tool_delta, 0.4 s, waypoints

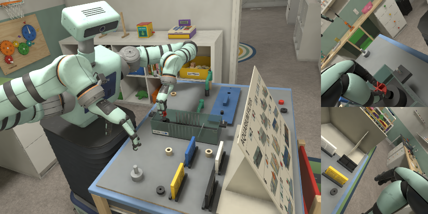R -141 361 452, 0 100 0, 84 0 -55, 81, tips 13 -10 103, 18 89 104, 3 90 105. L -46 509 787, -1 100 0, 39 1 92, 3, tips 13 -30 104, 13 -54 105, 6 -38 53. Base. Camera 1364, -6 52 85, 99 11 0

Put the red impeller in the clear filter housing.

Rt500500500i500500500m500500500 L499502507501503500497t501490497i501509497m500500500 B500500500
